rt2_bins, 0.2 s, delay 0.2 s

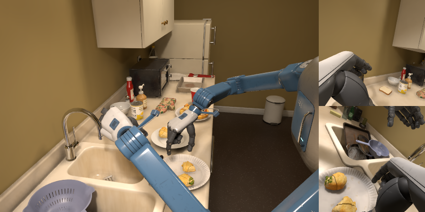R 644 -73 99, 5 15 -99, 79 59 12, 61, tips 21 10 177, 21 123 178, 9 62 106, -14 57 94, -30 55 85. L 833 77 310, 3 -84 -55, -87 24 -42, 136, tips 21 15 175, 30 -148 177, 6 -149 178, -18 -150 173, -40 -147 146. Camera 506 887 759, 21 -89 -40, -97 -22 -3

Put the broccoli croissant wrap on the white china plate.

0 118 153 127 141 145 108 140 128 128 128 128 128 128 128 128 128 128 128 128 128 128 128 128 128 128 128 128 128 0 128 128 128 128 128 128 128 128 128 128 128 128 128 128 128
